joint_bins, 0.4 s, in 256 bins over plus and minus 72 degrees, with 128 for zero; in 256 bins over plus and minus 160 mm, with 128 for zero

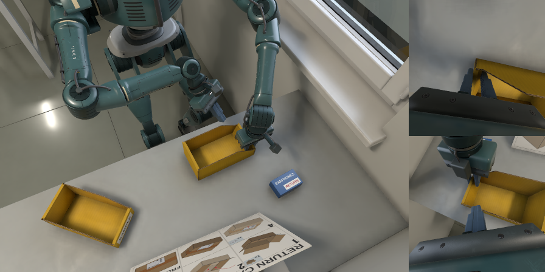R joints 78 19 -95 109 -138 71 71, 464 43 120, 52 27 -81, 46 -89 0, 0. L joints 87 7 -120 49 -68 71 33, 568 97 40, -9 3 -100, -8 -100 -2, 18. Torso joints 371. Base. Camera 892 -262 907, -44 24 -87, 51 86 -1

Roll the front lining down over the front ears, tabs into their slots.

123 113 126 106 123 118 123 0 128 128 128 128 128 128 128 24 127 128 128 128
